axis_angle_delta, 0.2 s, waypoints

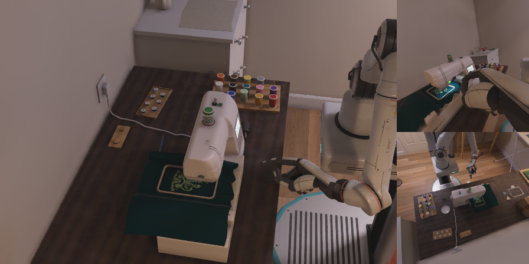R 328 345 903, 78 12 -62, 31 -93 21, 0, tips 47 111 134, 41 157 172, 8 57 91, -14 54 83, -31 53 78. Base. Camera 372 1436 2060, 13 -75 -65, -99 -16 0

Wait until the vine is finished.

position: -0.4 0.2 0.3; rotation: -0.15 -0.14 -0.98 0.2; thumb: 0.0 0.0 0.0; index: 0.1 0.1 0.0; middle: 0.0 0.0 0.0; ring: 0.0 0.0 0.0; little: 0.0 -0.1 0.0
base: 0.0 0.0 0.0
